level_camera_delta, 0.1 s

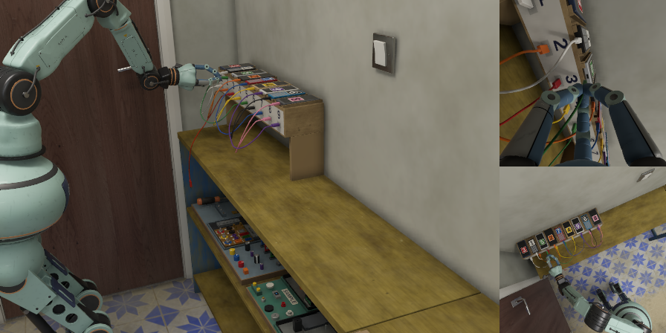R -143 457 2009, 89 16 43, 41 -71 -57, 0, tips 0 -7 148, 6 3 147, -8 5 149. Base. Camera 1460, -2 37 93, 100 5 0

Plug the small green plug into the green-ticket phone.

R501501501485497490501t500509496i492495495m511493494 B500500500
